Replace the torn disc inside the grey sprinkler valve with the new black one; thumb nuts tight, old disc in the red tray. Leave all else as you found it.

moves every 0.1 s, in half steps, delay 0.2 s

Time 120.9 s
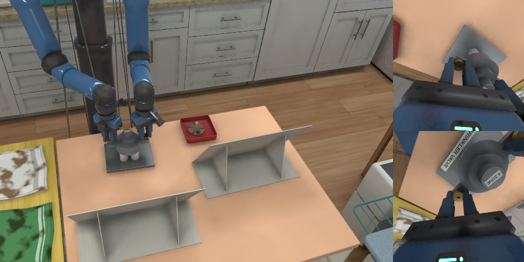C544 R436765510500600500591500458023e377714563 L469765518500600501417500444023e456724594

R502500501500504500512
hold
hold
hold
R500500500500494500500
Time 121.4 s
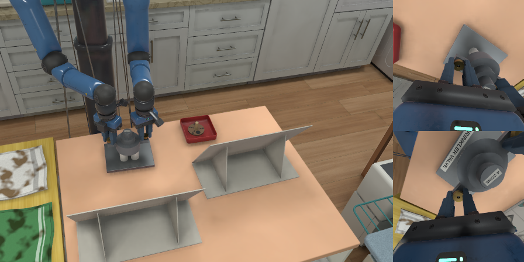C544 R436765510500600500590500457030e378714563 L469765518500600500417500445023e456724594

R498498499501454498500
R498498499501414498500
R500500500500396500500
R500500500500392500500
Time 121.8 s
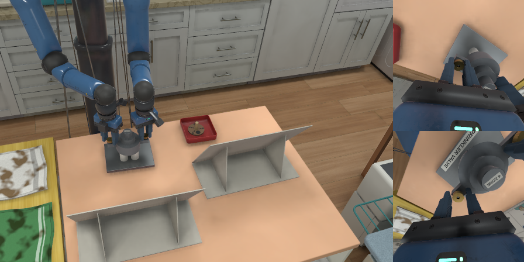C544 R436765510500600501598500479035e377714563 L469765518500600500417500445023e456724594

R500500500500390500500
R500500500498392499500
R500500500498392499500
R500500500500392500500
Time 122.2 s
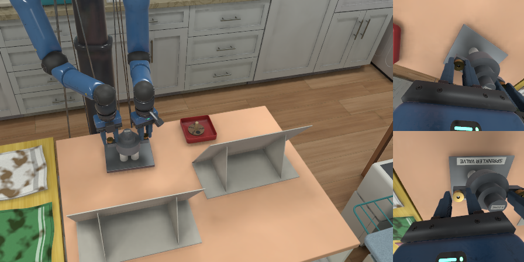C544 R436765510500600500581500558035e377715563 L469765518500600500416500445023e456724594

R500500500500392500500
R500498500500390500500
R499498502499390502500
R500500500499396502465
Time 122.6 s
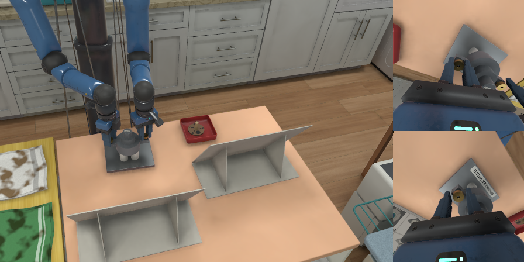C544 R436765510500600500511500599035e377714563 L469765518500600500416500445023e456724594

R500500500500418500500
R500500500500452500500
R500500500500518500500
R500500500500580500500
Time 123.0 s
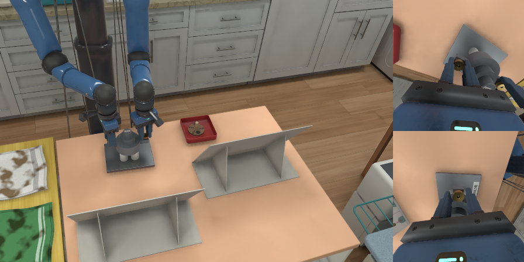C544 R436765510500600500446500584035e377714563 L469765518500600500416500445023e456724594

R500498500500604500500
R500498500500610500500
R500498500500612500500
R500498500500614500500
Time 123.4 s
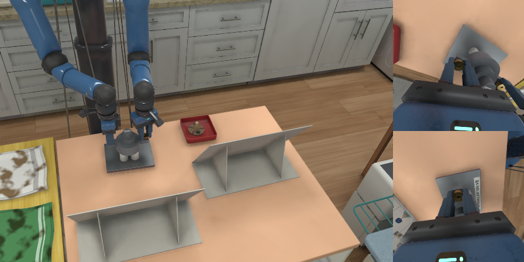C544 R436765510500600500508500600024e378714563 L469765518500600500416500445023e456724594

R499500502500614500500
R499500502500612500500
R499500502500614500500
R501500503500610500500
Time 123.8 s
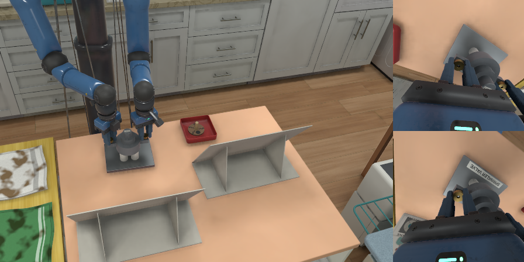C544 R436765509500600500573500568024e377714563 L469765518500600501416500445023e456724594

R501500503500590500500
R502500501501564498500
R502500501501536498500
R502500501500516500500
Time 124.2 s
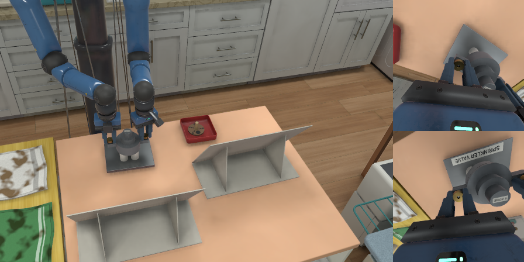C544 R436765510500600500600500504023e377714563 L469765518500600501416500445023e456724594

hold
hold
R502500501500504500517 L500498500500500500517
hold
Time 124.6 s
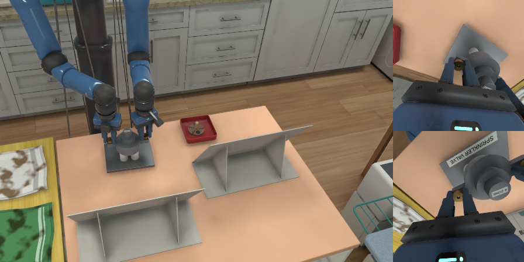C544 R436765510500600500600500495023e377715563 L469765518500600501416500445023e456724594

hold
hold
hold
hold
hold
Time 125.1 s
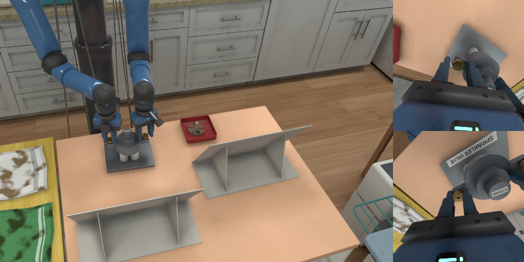C544 R436765510500600500600500494027e377714563 L469765518500600500416500445040e456724594

hold
R498498499
R498488499 L500488500
R497478501500500500510 L501476503498500499510
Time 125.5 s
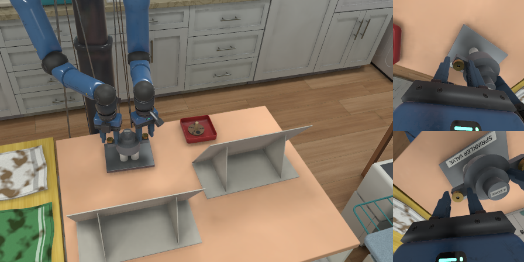C544 R436765510500600500600500493040e377714563 L469765518500600501416500445040e456724594

R492468503497502497500 L508468507494498500500
R483464506493502491500 L516464513488494497500
R468464509486504486500 L528464522480488496500
R457466511481506482500 L536466529474484494500
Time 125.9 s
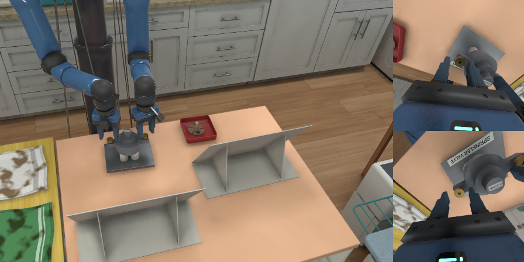C544 R434759510503600497600496492050e375716565 L471759519501600496417498444040e456724597

R450464512480506479500 L540464535473484492500
R449464514478506479500 L541464533473482492500
R454468512479506481500 L540468529474482490500
R460472508482506484500 L535472525478484491500
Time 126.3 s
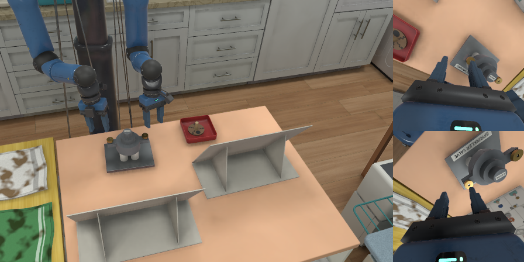C544 R424751513518597482597480490050e361722577 L480751526507597476425490435050e452723610

R473480504487506489500 L525480518485490494500
R484488502494504493500 L515488510491494494500
L507494503
R500498500498500499500 L502498501498498499500
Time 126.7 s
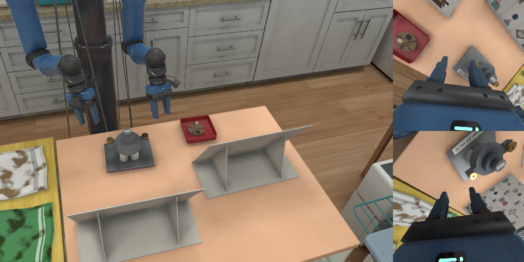C544 R417746514526592472595470488050e353724585 L486746530515592465430485430050e447722619

hold
R500500500 L500500500
L500500500
hold
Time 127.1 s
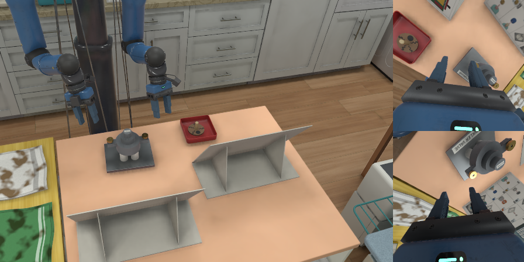C544 R417746514526592471594469488050e352724585 L486746530516592464431484430050e447722619

hold
hold
hold
hold
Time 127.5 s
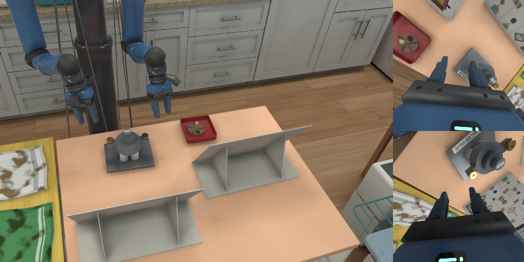C544 R417746514526592471594469488050e352724585 L486746530516592464431484430050e447722619

hold
hold
hold
hold
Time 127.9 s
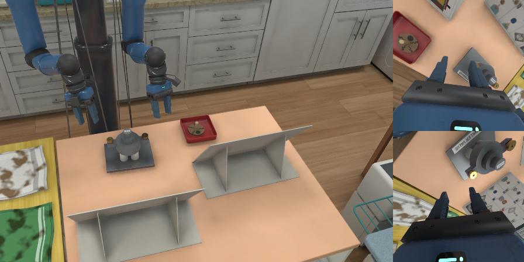C544 R417746514526592471594469488050e352724585 L486746530516592464431484430050e447722619

done
